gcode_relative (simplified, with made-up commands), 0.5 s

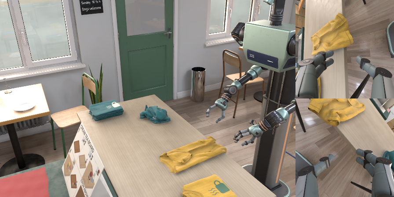R 303 -184 73, 72 12 -69, 59 -64 49, 55, tips 0 -36 145, 12 36 146, -12 36 147. L 362 129 83, 53 -44 -72, -76 13 -64, 55, tips 0 37 145, 12 -36 147, -12 -36 147. Base. Camera 1449 1080 1035, -41 -80 -43, -88 47 -4

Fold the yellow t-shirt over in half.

T1 G91 G1 X7.7 Y14.1 Z-8.7 A-3.1 B-6.5 C8.5 S56.0
T2 G91 G1 X-4.6 Y-7.5 Z-12.4 A-2.3 B-5.0 C-1.4 S55.3
